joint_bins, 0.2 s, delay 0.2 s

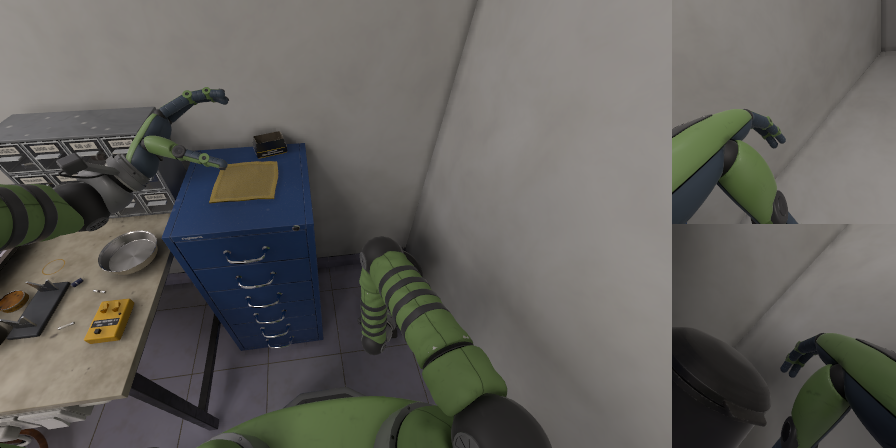R joints -6 99 -18 101 53 -97 4, 551 -338 396, 47 -58 -66, 57 -38 73, 102, tips 15 -17 143, 23 99 144, 6 99 144. L joints 16 1 9 126 106 69 -71, 520 129 1159, 1 -100 4, -91 -3 -42, 118, tips 15 27 141, 23 -110 144, 6 -110 144. Torso joints 285. Camera 52 -10 1399, 68 -9 -73, -13 -99 0

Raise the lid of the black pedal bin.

130 131 126 115 126 135 121 220 128 128 128 128 128 128 128 128 128 128 128 128 128 128 128 128 255 128 128 128 128 128 128 128 128 128 128
